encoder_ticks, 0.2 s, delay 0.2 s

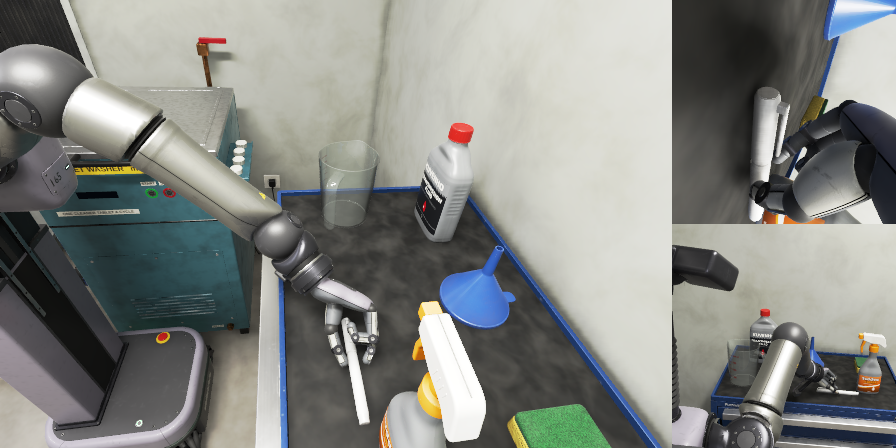R joints 126 12 -5 78 -106 -31 60, 634 -388 18, 0 -77 -64, 100 0 0, 11, tips 13 23 104, 13 56 105, 5 37 62, -9 34 55. Torso joints 771. Camera 549 -617 458, 14 75 -64, 99 -14 6
3482,2187,1996,2941,843,1693,2735,11,13,23,104,13,56,105,5,37,62,-9,34,55,771

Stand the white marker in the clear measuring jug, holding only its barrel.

3470,2186,1995,2938,829,1694,2754,2,13,29,104,14,49,105,5,36,62,-9,34,55,771
